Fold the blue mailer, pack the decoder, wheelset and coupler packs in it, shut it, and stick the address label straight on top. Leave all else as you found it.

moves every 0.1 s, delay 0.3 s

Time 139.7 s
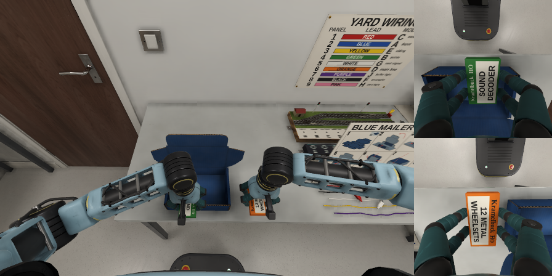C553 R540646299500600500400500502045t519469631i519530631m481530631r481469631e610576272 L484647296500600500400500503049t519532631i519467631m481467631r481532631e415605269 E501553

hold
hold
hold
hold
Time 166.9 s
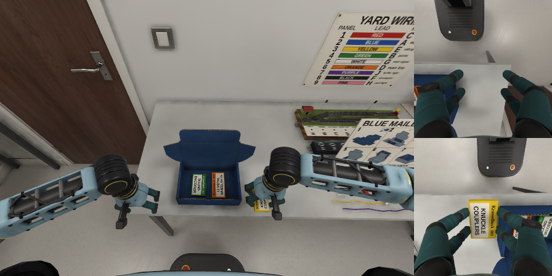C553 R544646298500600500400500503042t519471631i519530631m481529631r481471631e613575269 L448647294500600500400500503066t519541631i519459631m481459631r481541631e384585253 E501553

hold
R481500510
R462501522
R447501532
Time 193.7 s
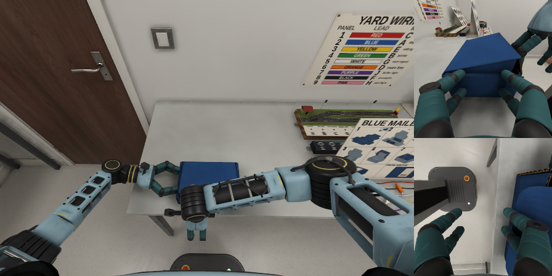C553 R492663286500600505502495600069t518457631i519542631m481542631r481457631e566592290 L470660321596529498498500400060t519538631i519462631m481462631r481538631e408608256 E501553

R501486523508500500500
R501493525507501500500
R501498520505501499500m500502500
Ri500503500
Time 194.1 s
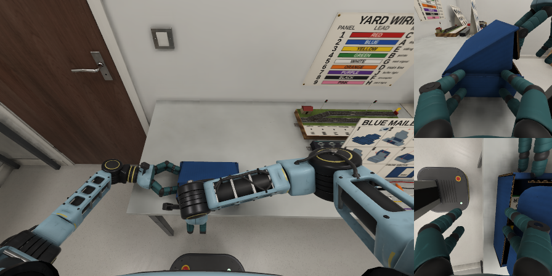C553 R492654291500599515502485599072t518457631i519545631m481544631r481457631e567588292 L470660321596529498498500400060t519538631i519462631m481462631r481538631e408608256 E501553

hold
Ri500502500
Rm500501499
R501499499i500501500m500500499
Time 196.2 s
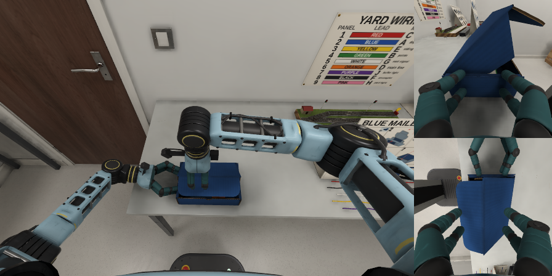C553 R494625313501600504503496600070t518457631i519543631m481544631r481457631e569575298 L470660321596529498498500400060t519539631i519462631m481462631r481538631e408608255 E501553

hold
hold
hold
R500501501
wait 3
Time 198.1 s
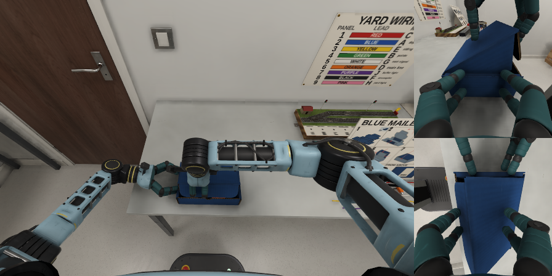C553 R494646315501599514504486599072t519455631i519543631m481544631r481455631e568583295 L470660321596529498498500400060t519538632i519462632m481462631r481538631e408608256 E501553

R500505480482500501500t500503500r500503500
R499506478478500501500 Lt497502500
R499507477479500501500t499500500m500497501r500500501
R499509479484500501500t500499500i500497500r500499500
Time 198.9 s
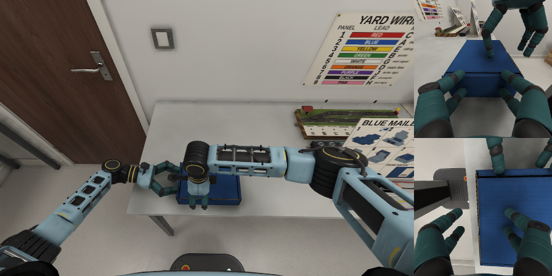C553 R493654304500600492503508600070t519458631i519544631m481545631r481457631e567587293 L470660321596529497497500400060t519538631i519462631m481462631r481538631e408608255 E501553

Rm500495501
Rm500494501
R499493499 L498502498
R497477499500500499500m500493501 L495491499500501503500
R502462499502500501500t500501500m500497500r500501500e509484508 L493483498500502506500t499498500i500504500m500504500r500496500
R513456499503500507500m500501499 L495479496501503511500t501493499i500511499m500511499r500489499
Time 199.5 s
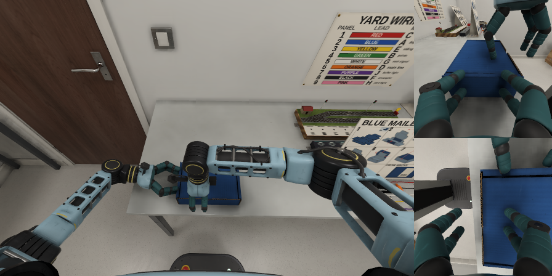C553 R493654303500600491504509600070t519457631i519544631m481546631r481457631e567587292 L470660321596529498498500400060t519538631i519462631m481462631r481538631e408608255 E501553

R527466498503500514500t500503500i500496500m500497499r500504500 L499482494502503514500t502485498i500521496m500521497r500479496e477484496
R538482498501500520500t500507500i500490500m500491499r500510500 L503486494502502512500t501498500i500501500m500501500r500499500
R544495499501501523500t500503500i500496500m500496500r500504500 L504489495501501510500t500500501i500497501m500497501r500503501
R547498500503502523500i500499500m500501500r500501500 L503490496501501509500t500503501
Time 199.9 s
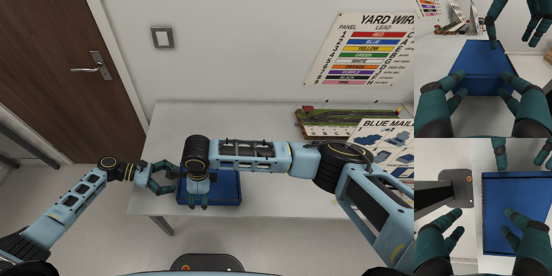C553 R494644302498600492503508600069t519458631i519543631m481541631r481457631e571583293 L468656319594535496496499400054t517536631i519466631m481465631r481534631e404606252 E501553

R548498500505503522500t500501500i500501500m500502500r500499500 L501491496501502510500t500498501i500500501m500500501r500500501
R550497499507504521500t500501500 L501491495501502510500t500498500i500501500
R553498498510506520500t500503500i500496500m500495500r500504500 L501491495501501510500t500497499i500504499m500504499r500496499
R557498498513507518500t500506499i500490499m500489499r500510499 L501491495501501510500t500490498i500515497m500514497r500486497
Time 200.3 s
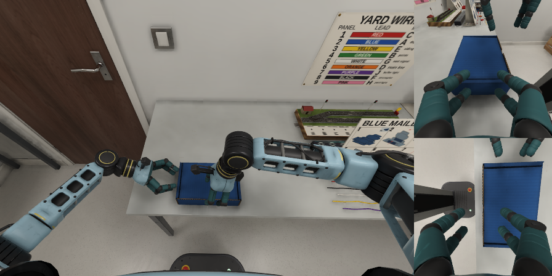C553 R506639302473596495503506600059t519462631i519537631m481536631r481463631e594582283 L468652318588548495494500400045t518531631i519470631m481470631r481530631e397602252 E501553

R561498497516508516500t500503500i500496500m500496500r500504500 L502491496501501509500t500497500i500502500m500502500r500498500
R564499497518508512500t500509499i500488498m500488498r500512498 L502491496500502510500t500493499i500510498m500510498r500489498
R565500498520508508500t500501501i500501501m500502501r500499501 L502492496500502510500t500498501i500500501m500501501r500500501
R565501498522507504500 L501492496500502510500t500495499i500508499m500507499r500493499
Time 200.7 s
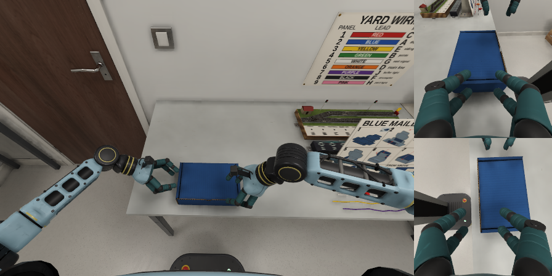C553 R523638302451587507508496600053t519465631i519534631m481533631r481466631e616575262 L469649317581558495493501400036t518527631i519474630m481474630r481525630e394599252 E501553

R564501498523505501500t500499501i500503501m500503501r500497501 L500492496501501510500t500497500i500501501m500501501r500500501
R562502498523504497500m500501500 L501492495501501510500t500495498i500508498m500507498r500492498
R559502498522503494500t500503499i500495499m500496499r500504499 L501491496501501509500t500498501i500501501m500501501r500499501
R555503498521501493500t500506498i500490498m500490498r500510498e498470491 L501491496500501509500t500497499i500507498m500506498r500494498
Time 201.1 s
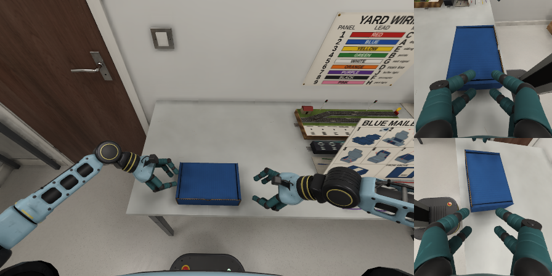C553 R545638302444577531519476595045t519469631i519530631m481530631r481470631e626558241 L469647316573567493491501400024t518521631i519481630m481480630r481519630e391596254 E501553

R552504498520500492500t500502500i500497500m500497500r500503500e498474499 L501492496500502509500t500501502i500499502m500498502r500501502
R550504498520499490500t500506500i500492499m500492499r500508499 L501492496501502509500t500497501i500500501m500501501r500499501
R550504499521499489500t500500501i500500501m500500501r500500501 L501493496501501508500m500500502
R549504499521498489500t500504499i500494499m500494499r500506499 L501495497501501506500t500494498i500509497m500509497r500491497
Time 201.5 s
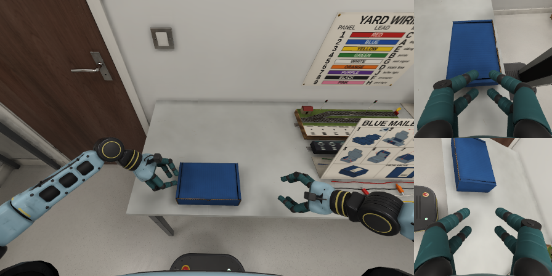C553 R565638302449568552520451585039t519472630i519527631m481527630r481473631e626546232 L469644315565575493490500401015t518517630i519485630m481485630r481515630e390594256 E501553

R547505498520498488500t500501500i500499500m500500501r500501500 L500498498500500503500t500499500i500501500m500501500r500499500
R544505498520499488500t500504499i500494499m500495499r500506499 L500499499r500501501
R542505498520500488500t500499501i500500501m500501501r500500501
R540505498520500488500t500504500i500494499m500494499r500506499
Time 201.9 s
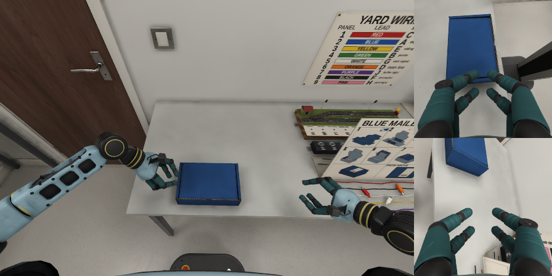C553 R583640302455560567512430570032t519475631i519523631m481523630r481477630e626540232 L469642314557582493488500401011t518514631i519487630m481487630r481513630e390593258 E501553

R539506498520500488500t500499501i500501501m500501501r500499501
R537506499520500488500t500505499i500493498m500493498r500506498
R532505499518501490500t500501500i500503501m500502501r500497501
R520503499512501493500
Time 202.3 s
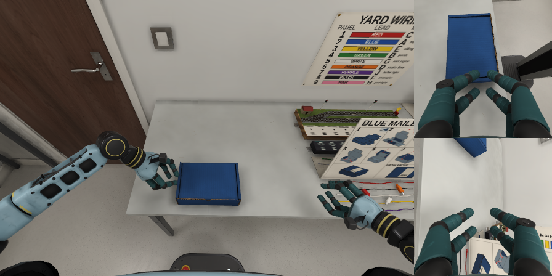C553 R598641302461548579500415552026t519477631i519519630m481520630r481481630e626543232 L469642314557582493488500401011t518514631i519487631m481486630r481513631e390593258 E501553

hold
hold
hold
hold
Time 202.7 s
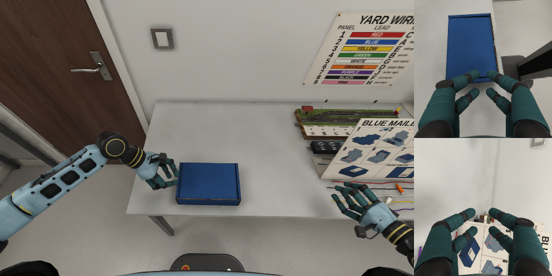C553 R609643302466535587489406533023t519480631i519519631m481519631r481481630e626549233 L469642314557582493488500401011t518514631i519487631m481486631r481514631e390593258 E501553

hold
hold
R499499499 L498499498
hold
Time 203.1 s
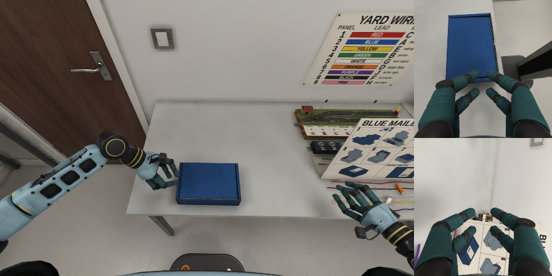C553 R610643302467535588488406532025t519480631i519521631m481520631r481479631e626550233 L469642314557582493488500401011t518514631i519487631m481486631r481514631e390593258 E501553

hold
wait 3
B500497500
B500492500
B500486500
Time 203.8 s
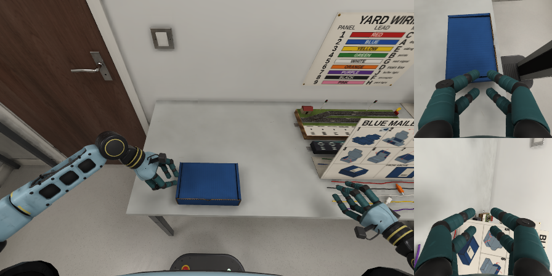C553 R610643302467535588488406532025t519480631i519521631m481520631r481479631e626550233 L469641314557582493488500401011t518514631i519487631m481486631r481514631e390592258 E501553

B500482500
B500477500
B500473500
B500468499
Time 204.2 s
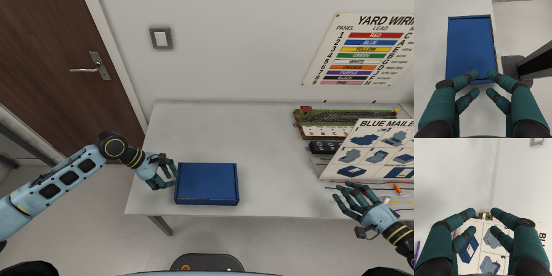C553 R610642302467535588487406532025t519480631i519521631m481520631r481479631e627550233 L469642314557582493488500401011t518514631i519487631m481486631r481514631e391592258 E501553

B499464499
B499460500
B500456500
B500452500
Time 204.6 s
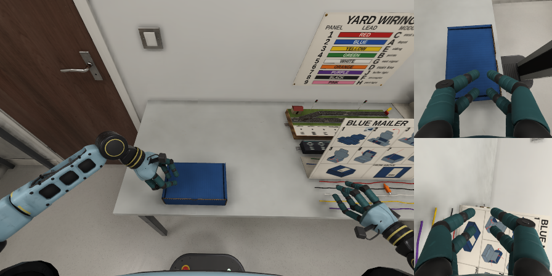C553 R610642302467535588488406532025t519480631i519521631m481520631r481479631e627550233 L469642314557582493488500401011t518514631i519487631m481486631r481514631e390592258 E501553

B500448499
B500445499
B500442499
B499440500
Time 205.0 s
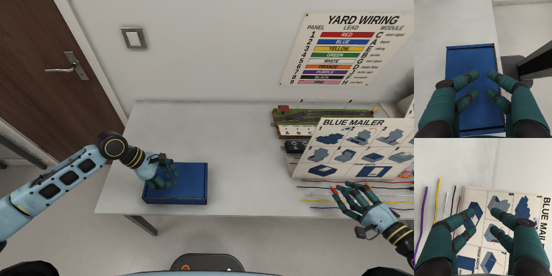C553 R610642302467535588488406532025t519480631i519521631m481520631r481479631e627550233 L469641314557582493488500401011t518514631i519487631m481486631r481514631e390593258 E501553

B499438500
B500436500
B500433499
B499432499
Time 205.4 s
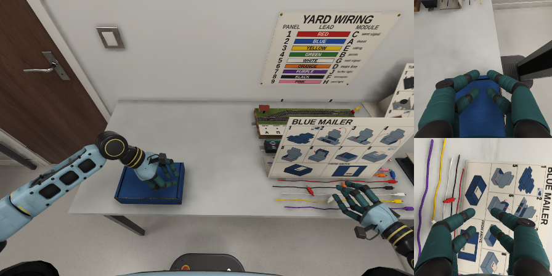C553 R610643302467535588488406532025t519480631i519521631m481520631r481479631e627550233 L469641314557582493488500401011t518514631i519487631m481486631r481514631e390592258 E501553

B499431499
R500499498 B500431500
B500430500
B500430499
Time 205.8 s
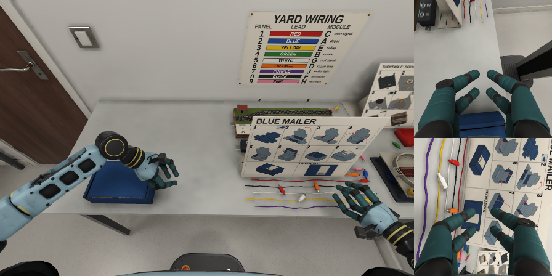C553 R610643302467535588488406532025t519480631i519521631m481520631r481479631e627550233 L469642314557582493488500401011t518514631i519487631m481486631r481514631e390592258 E501553

B499431499
B499432499
B500432500
B500433500
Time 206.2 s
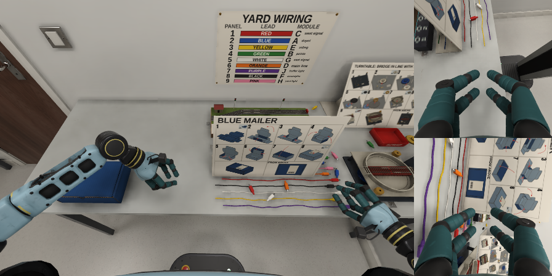C553 R610643302467535588488406532025t519480631i519521631m481520631r481479631e626550233 L469641314557582493488500401011t518514631i519487631m481486631r481514631e390592258 E501553

B500435500
B499438499
B499440499
B499443499
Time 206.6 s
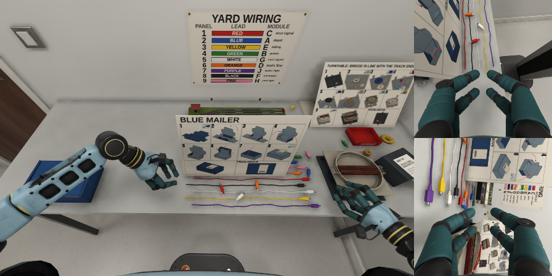C553 R610643302467535588488406532025t519480631i519521631m481520631r481479631e626550233 L469641314557582493488500401011t518514631i519487631m481486631r481514631e389593258 E501553

B500445500
B500449500
B500452500
B500456499
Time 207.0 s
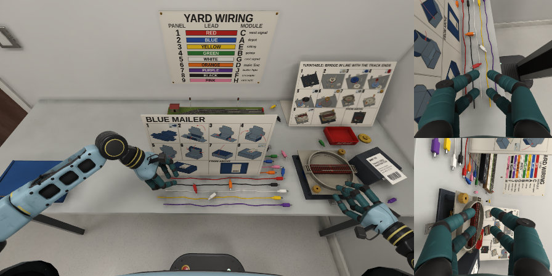C553 R609643302467534588488406532025t519480631i519521631m481520631r481479631e626550233 L469641314557582493488500401011t518514631i519487631m481486631r481514631e389592258 E501553

B500460499
B500464500
B500468500
B500473500
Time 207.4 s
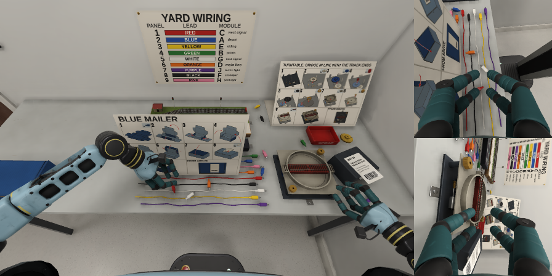C553 R609643302467535588488406532025t519480631i519521631m481520631r481479631e626550233 L469641314557582493488500401011t518514631i519487631m481486631r481514631e389592258 E501553

B500478500
B500482500
L498500499 B499487500
B499492500
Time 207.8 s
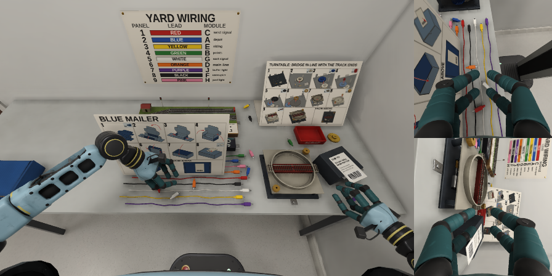C553 R609643302467534588488406532025t519480631i519521631m481520631r481479631e626550233 L469641314557582493488500401011t518514631i519487631m481486631r481514631e389592258 E501553

hold
hold
hold
hold
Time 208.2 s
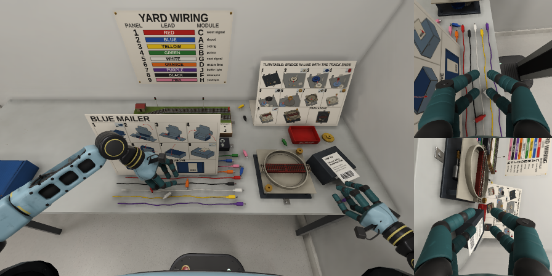C553 R609643302467534588488406532025t519480631i519521631m481520631r481479631e626550233 L469641314557582493488500401011t518514631i519487631m481486631r481514631e389592258 E501553

hold
hold
hold
hold
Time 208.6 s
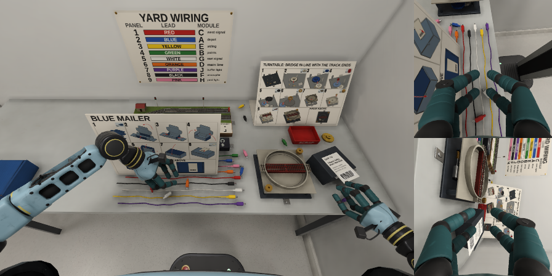C553 R610642302467535588488406532025t519480631i519521631m481520631r481479631e627550233 L469642314557582493488500401011t518514631i519487631m481486631r481514631e390593258 E501553

hold
R512505502
R526511505i500498500m500498500r500501500
R537515507i500499500m500499500
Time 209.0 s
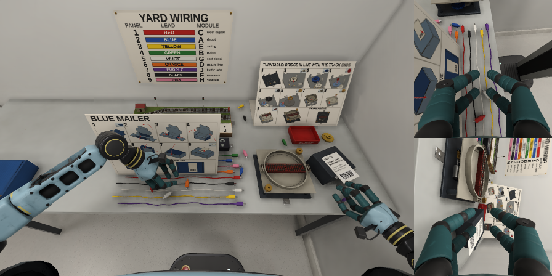C553 R610643302467535588488406532025t519480631i519521631m481520631r481479631e626550233 L469641314557582493488500401011t518514631i519487631m481486631r481514631e389593258 E501553

R540517508m500501500
R540517508i500501500m500501500
R539517509i500499500m500499500r500501500
R538517512500501500500t500501500i500499500m500499500
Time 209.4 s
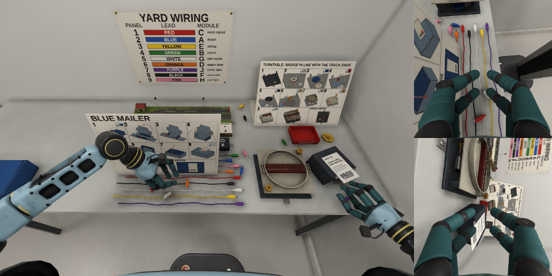C553 R617646303467534588488406532024t519480631i519520631m481519631r481480631e626554234 L469642314557582493488500401011t518514631i519487631m481486631r481514631e390592258 E501553

R535516515t500500501
R518513521t500503499i500494498m500494498r500506498
R499508526t500502500i500499500m500499500r500501500
R489503527t500503499i500495499m500495499r500504499
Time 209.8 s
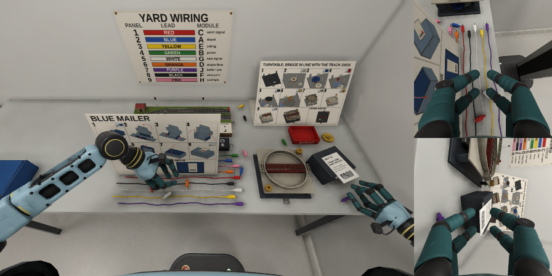C553 R630652306466534588488406532023t519480631i519519631m481520631r481481631e625563237 L469641314557582493488500401011t518514631i519487631m481486631r481514631e389592258 E501553

R489500522t500499501i500501501m500501501r500498501
R493499513t500500501i500502501
Rr500498501
hold
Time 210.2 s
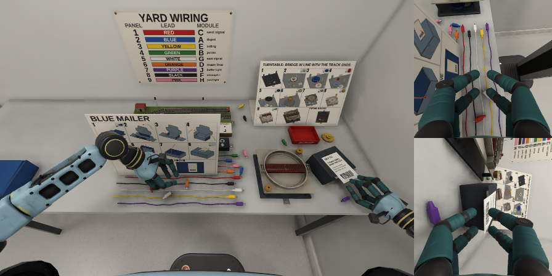C553 R633655315467534588488406532018t519482631i519516630m481517630r481483630e623571240 L469642314557582493488500401011t518514631i519487631m481486631r481514631e389592258 E501553

Rt500506500i500495500m500495500r500505500
hold
Rt500506500i500494500m500495500r500505500
Rt500506500i500494500m500495500r500505500
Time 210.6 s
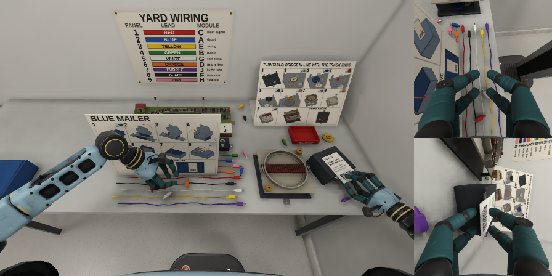C553 R632655318467534588488406532020t519482632i519518631m481517631r481482631e623571241 L469642313557582493488500401011t518514631i519487631m481486631r481514631e389592258 E501553

Rt500506500i500495500m500495500r500505500
Rt500506500i500494500m500495500r500505500
Rt500505500i500494500m500495500r500505500
Ri500499500m500495500r500505500
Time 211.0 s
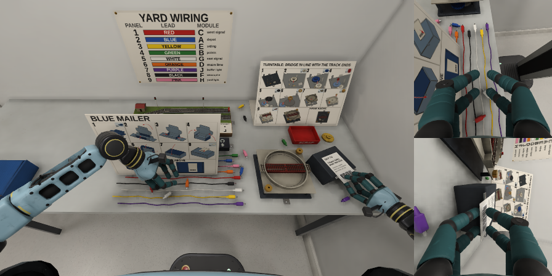C553 R632655318467534588488406532006t519489632i519511631m481512631r481488631e623571241 L469642314557582493488500401011t518514631i519487631m481486631r481514631e389592258 E501553

Rt500505497i500493497m500494497r500505498
Rt500511494i500484491m500485492r500513493
Rt500516490i500476485m500477486r500521487
Rt500516491i500476485m500477486r500521487
